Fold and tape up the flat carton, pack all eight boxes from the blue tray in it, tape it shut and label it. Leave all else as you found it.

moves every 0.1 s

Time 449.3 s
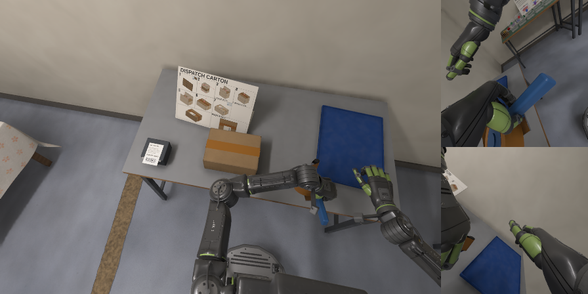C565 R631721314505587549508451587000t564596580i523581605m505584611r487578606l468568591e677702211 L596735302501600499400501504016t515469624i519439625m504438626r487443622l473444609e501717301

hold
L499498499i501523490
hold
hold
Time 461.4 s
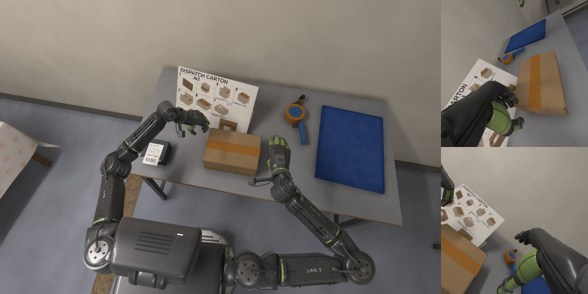C565 R544721343503587549504451587096t515488623i521606624m504606625r488607621l473603603e595702242 L469742379501600499407501462030t515476624i521431625m504431625r488430621l473428609e393718324

B461549525
B463546523
B466542521
B470538519
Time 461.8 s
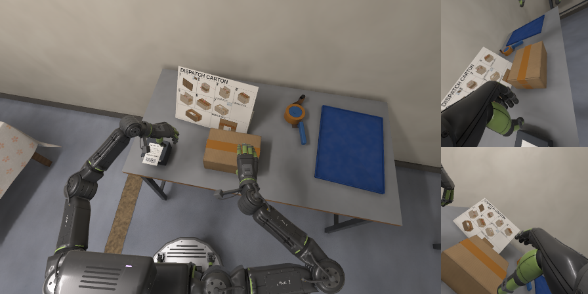C565 R514721333500587549498451587096t515488623i521606624m504606625r488607621l473603603e573702237 L437742364501600499410501456030t515476624i521431625m504431625r488430621l473428609e366718304

B473534517
B477529515
B481524512
B485519509
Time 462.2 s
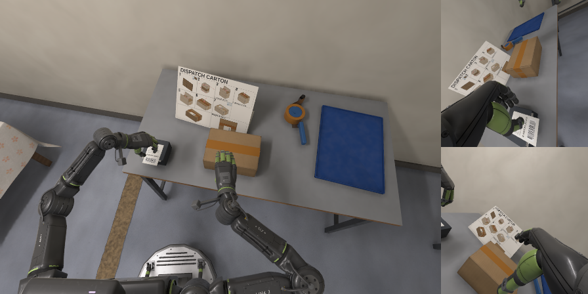C565 R496721326498587549494451587096t515488623i521606624m504606625r488607621l473603603e559702233 L418742353501600499412501452030t515476624i521431625m504431625r488430621l473428609e349718290

B490513506
B495507504
hold
hold
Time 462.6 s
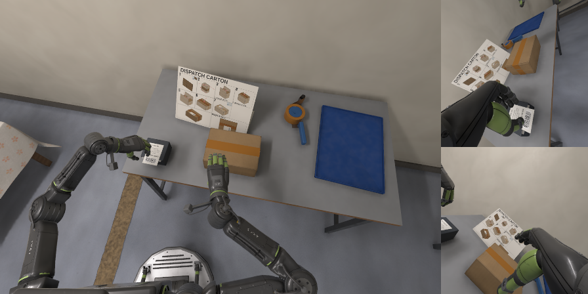C565 R491721324497587549493451587096t515488623i521606624m504606625r488607621l473603603e555702232 L412742350501600499413501451030t515476624i521431625m504431625r488430621l473428609e345718286

hold
hold
hold
hold
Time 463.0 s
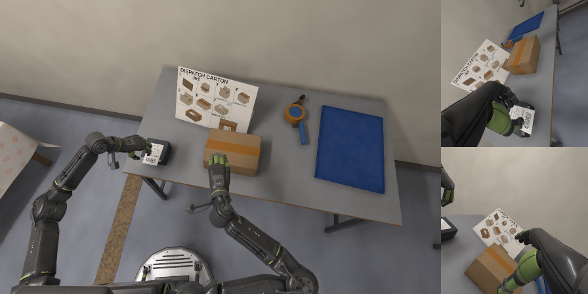C565 R492721324497587549493451587096t515488623i521606624m504606625r488607621l473603603e555702231 L413742350501600499413500451030t515476624i521431625m504431625r488430621l473428609e344718286

hold
hold
hold
hold
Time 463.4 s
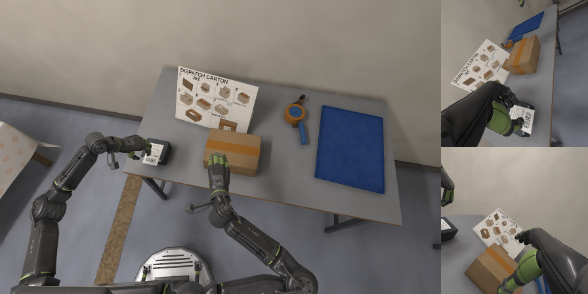C565 R492721324497587549493451587096t515488623i521606624m504606625r488607621l473603603e555702231 L413742350501600499413500451030t515476624i521431625m504431625r488430621l473428609e345718286

L496501492508492495500
L493503486516485489500
L491504482518483487500
L492504482518482487500
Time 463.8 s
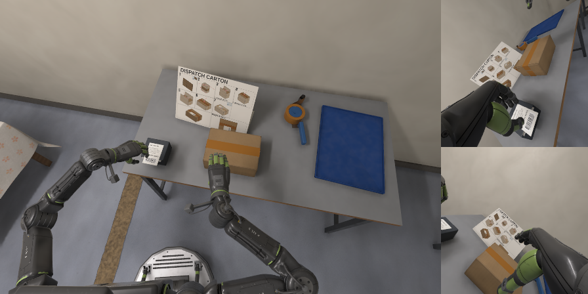C565 R491721324497587549493451587096t515488623i521606624m504606625r488607621l473603603e555702231 L411743347512598519424521438030t515476624i521431625m504431625r488430621l473428609e331727278

L494505482518482487500
L496505481518483487500
L495506480519483487500e495548465
L494509480519483487500e505555460
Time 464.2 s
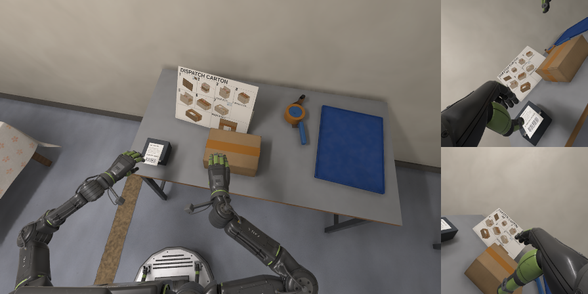C565 R492721324497587549493451587096t515488623i521606624m504606625r488607621l473603603e555702231 L409745340522585549450552431030t515476624i521431625m504431625r488430621l473428609e324744264

L495512482518482487500
L496513485518482487500
L497516489517483488500
L498520492515486491500
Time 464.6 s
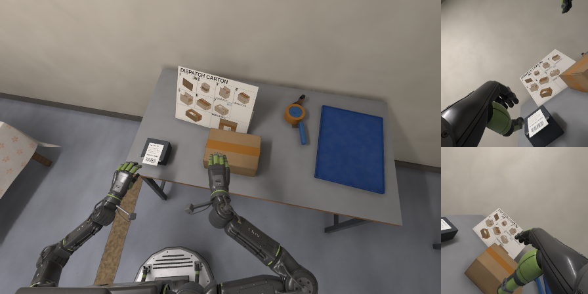C565 R492721324497587549493451587096t515488623i521606624m504606625r488607621l473603603e555702231 L407749334521564574480577439030t515476624i521431625m504431625r488430621l473428609e333768243

L499529495509491495500
L499535498
L498525499
L498510500
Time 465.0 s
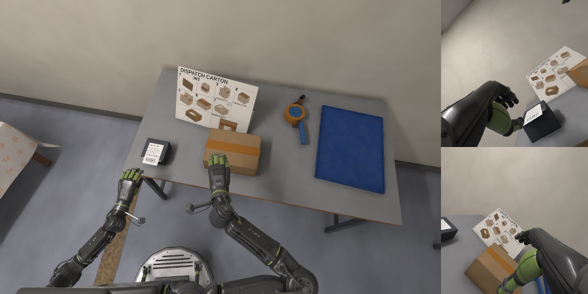C565 R492721324497587549493451587096t515488623i521606624m504606625r488607621l473603603e555702232 L407761333518557580488582445030t515476624i521431625m504431625r488430621l473428609e342777230

hold
hold
L500508507502500499500e506502499
L501518515504500499500e515505496
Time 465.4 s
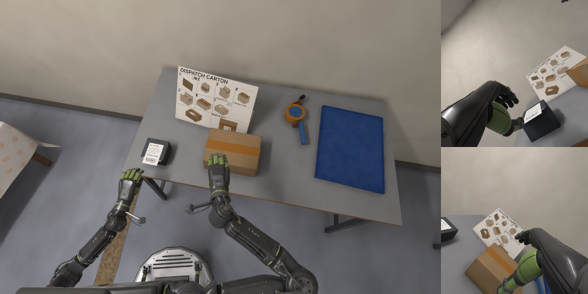C565 R492721324497587549493451587096t515488623i521606624m504606625r488607621l473603603e555702232 L407763335518556581488583445030t515476624i521431625m504431625r488430621l473428609e343777229

L501522518505500499500e523508494
L501520517505500499500e527508494
L501517515504500499500e522505498
L501512514503500499500e514502505
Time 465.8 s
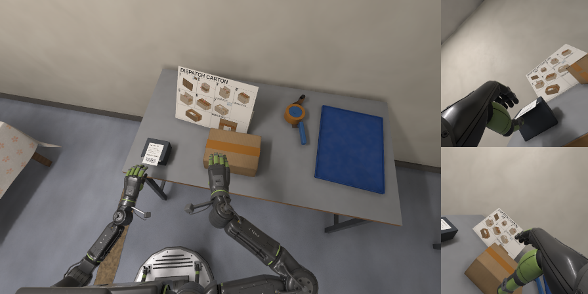C565 R492721324497587549493451587096t515488623i521606624m504606625r488607621l473603603e555702232 L408772343519550585489587451030t515476624i521431625m504431625r488430621l473428609e353780228

L501508514e506499511
L502505514501500500500e501496515
L501503514502500500500e500495515
L501502513e500496514
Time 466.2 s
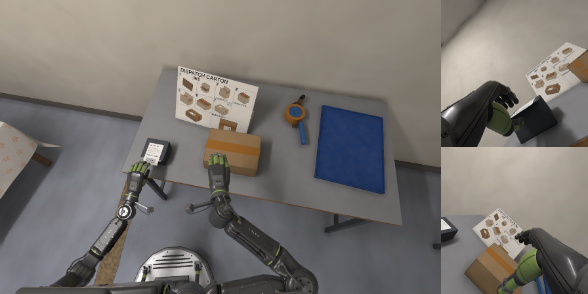C565 R492721324497587549493451587096t515488623i521606624m504606625r488607621l473603603e555702232 L409775349519548586490588453030t515476624i521431625m504431625r488430621l473428609e355779233

L502502512501500500500e500496514
L501502511501500500500e500495514
L500500506e499497509
hold
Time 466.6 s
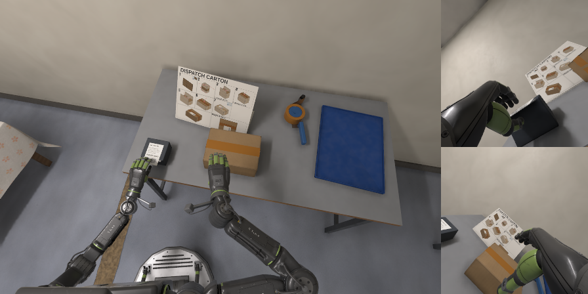C565 R492721324497587549493451587096t515488623i521606624m504606625r488607621l473603603e555702232 L410776354519547586490588454030t515476624i521431625m504431625r488430621l473428609e354777238

L499499499
Lt500495500i500505500m500505500r500504500l500505500
hold
Lt500495500i500505500m500505500r500504500l500505500
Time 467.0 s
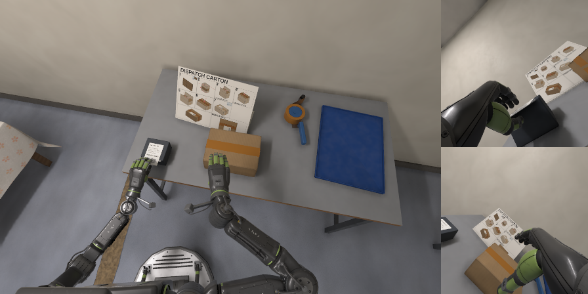C565 R492721324497587549493451587096t515488623i521606624m504606625r488607621l473603603e555702232 L410776354519547586490588454023t515473624i521434625m504434625r488433621l473432609e354777238

Lt500495500i500505500m500505500r500504500l500505500
Lt500496500i500505500m500505500r500504500l500505500
Lt500496500i500505500m500505500r500504500l500505500
Lt500496500i500505500m500506500r500504500l500505500
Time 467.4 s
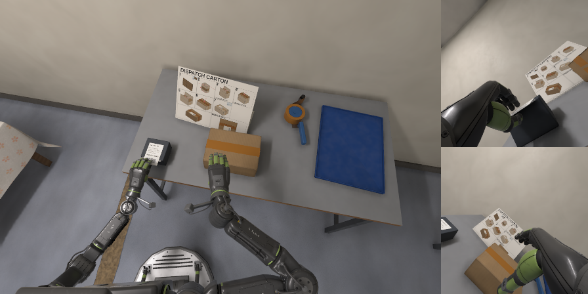C565 R492721324497587549493451587096t515488623i521606624m504606625r488607621l473603603e555702232 L410776354519547586490588454012t515468624i521440625m504440626r488438621l472438609e354777238

Lt500496500i500505500m500506500r500504500l500505500
Lt500495500i500505500m500506500r500504500l500505500
Lt500495500i500506500m500505500r500504500l500505500
Lt500495500i500505500r500504500l500505500
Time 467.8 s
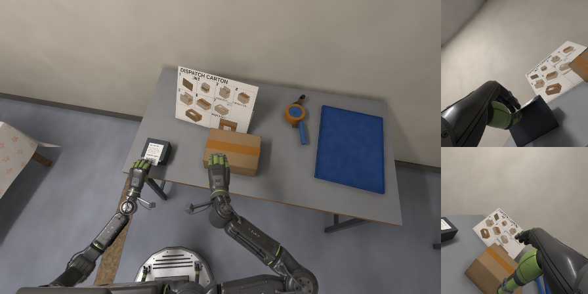C565 R492721324497587549493451587096t515488623i521606624m504606625r488607621l473603603e555702232 L410776354519547586490588454001t515463625i521446626m504447626r488443621l472444609e354777238

Lt500497499i500502499m500502499r500510500l500507500
Lt501491497i500503498m500503498
Lt501486494i499506496m500504497
Lt501485494i499507497
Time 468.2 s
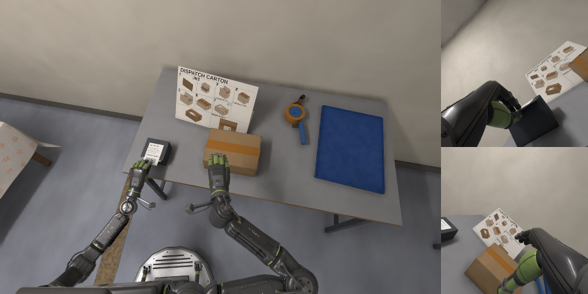C565 R492721324497587549493451587096t515488623i521606624m504606625r488607621l473603603e555702232 L410776354519547586489588454000t515462624i521448625m504447626r487450622l472451609e354777238

Lm501505498r501503499
hold
Lm501506498
hold
R498499499500499499500t500505501i500492501m500494500r500493500l500495503 L499499499r500503498
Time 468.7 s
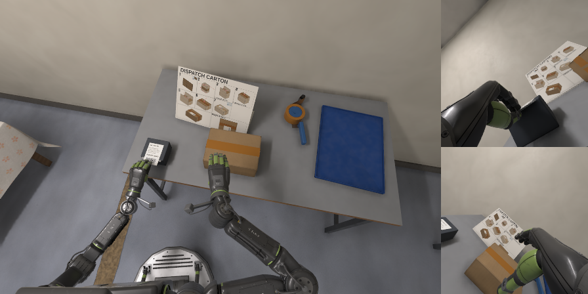C565 R492721324497587549493451587096t515488623i521606624m504606625r488607621l473603603e555702232 L410775354519547586489588455000t515461624i521448625m505448626r488450622l472451609e354777239

R495501498498493497500t500512501i500484501m500488500r500487500l500490505 L499494499500500499500e496497503
R492503498496487496500t500514501i500485501m500488500r500487500l500490505 L499487499e491495507
R490503498495484495500t500513500i500488500m500488500r500487500l500489503 L499483499e492496506
R490503498494483494500t500512500i500487500m500488500r500487500l500489502 L499481498e495497505
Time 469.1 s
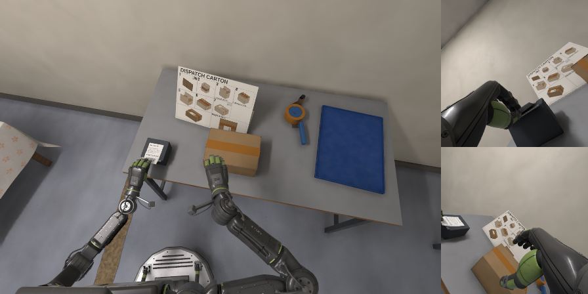C565 R489723324494590544476456587073t515502624i521589625m504593625r488592621l473591609e555702232 L410771354519547586490588455000t515460623i521448625m505449626r487452621l472451609e352776240

R490502498495483495500t500513500i500488500m500488500r500487500l500486501 L499479496e495497504
R490503498495483495500t500513500i500488500m500488500r500488500l500488500 L499477496e496498503
R490504498495483494500t500511500i500488500m500488500r500488500l500489500 L498473493
R489503498495483494500t500510500i500488500m500488500r500488500l500489500 L497470489
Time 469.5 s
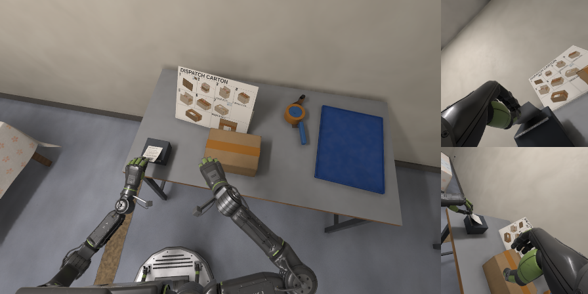C565 R485725323492594534451466580042t515518624i521573625m504577625r488575621l473574609e554701235 L410762352519547586490588454000t516459623i521448625m505449626r488453620l472451609e349774242

R489503498495483495500t500509500i500488500m500488500r500488500l500489500 L496468482501500500500
R489504498495483495500t500510500i500495500m500488500r500490500l500495500 L495467477502500500500t501489496
R490504498495484494500t500509500i500496500m500495500r500495500l500497500 L494465472503500499500
R490504498495484494500t500504500m500496500r500498500 L494466471503501499500
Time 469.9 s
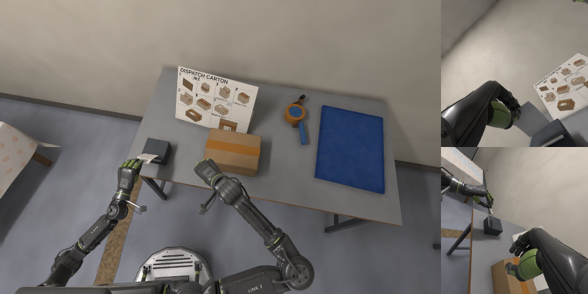C565 R480727323492597525430477568019t515529625i521563626m504563626r488563621l472565609e552700241 L408748343519544588490590457000t516459623i521448625m505449626r488453620l472451609e341772241

R489504498494483494500t500499500i500499500m500499500r500499500 L497473476503508499500e473488499
R489503498494483494500t500507498i500495499m500496499 L501481482502516499500e464481503
R488503498495483495500t500501500i500499500m500499500 L505488486501524500500
R488504498495483495500t500508498i500496499m500498499 L510492487500529500500
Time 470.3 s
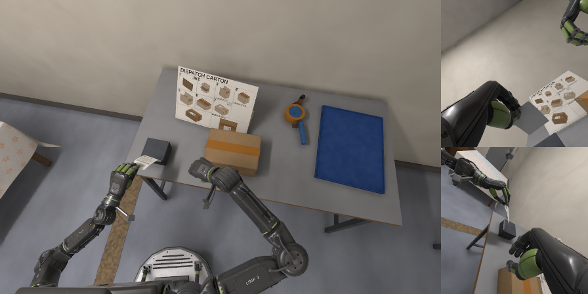C565 R476729322495599515413488549011t515533624i521559625m504561625r488562621l472564610e549699250 L409739334538542582482591462000t516459623i521448625m505449626r488453620l472451609e328765242

R489504498495483494500t500499501i500502500m500501500 L511494489500530499500
R490504498495484494500 L511496491500531499500
R490504498495484495500 L511497493500531500500
R489504498495483495500e485496523 L512496493499531500500
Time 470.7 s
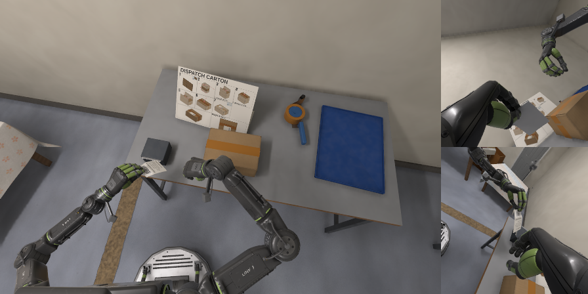C565 R472731321501600506403499526013t515533624i521561625m504561625r488562621l472564610e544698259 L416737330571542557467591474000t516459623i521448625m505449626r488453620l472451609e317753248

R489504498495483494500e484493522 L512496494499531499500
R489504498495484494500e483495522 L512497494500531499500
R489504497494484494500 L513497493500531500500t501490497m500505497
R490503497495485495500 L513495494500528500500
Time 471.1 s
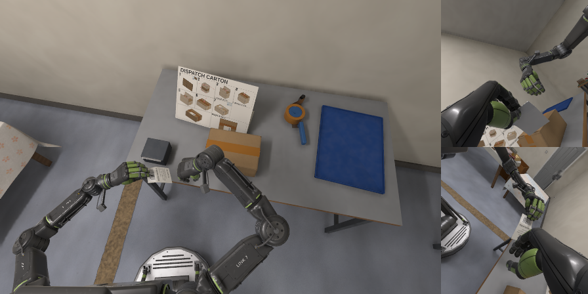C565 R467733320508600499400508501014t515532625i521561625m504561625r488562621l472564610e537696269 L422736326589541520460591491000t516459623i521448625m505449626r488453620l472451609e320744261

R494502498497490497500 L508498496500518500500
hold
hold
hold
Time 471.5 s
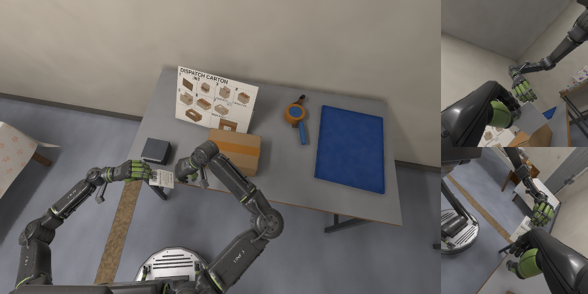C565 R466734320511599497401511491014t515532625i521561625m504561625r488562621l472564610e534696272 L425736324591541505459591498000t516459624i521448625m504449625r488453620l472451609e324742266

hold
hold
R498499500 L500500500
R498499500 L501500500
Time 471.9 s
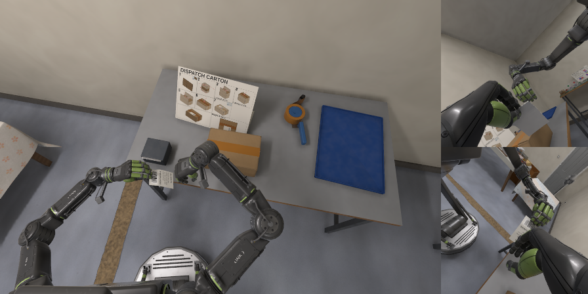C565 R466734320511599497401511492014t515532625i521561625m504561625r488562621l472564610e534696272 L425736324591542505459591498000t516459624i521448625m504449625r488453620l472451609e325742266

hold
hold
hold
B502498499
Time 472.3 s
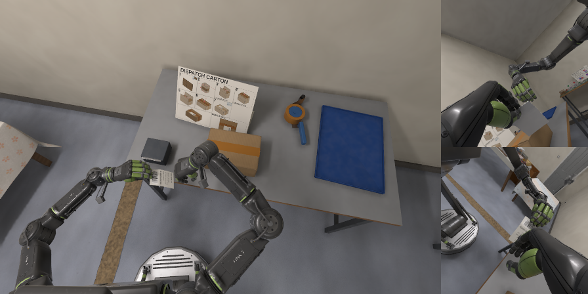C565 R466734320511599497401511492014t515532625i521561625m504561625r488562621l472564610e534696272 L425736324591542505459591498000t516459624i521448625m504449625r488453620l472451609e325742266

B507493496
B515486491
R502501501500500500500 B523479486
B530472482
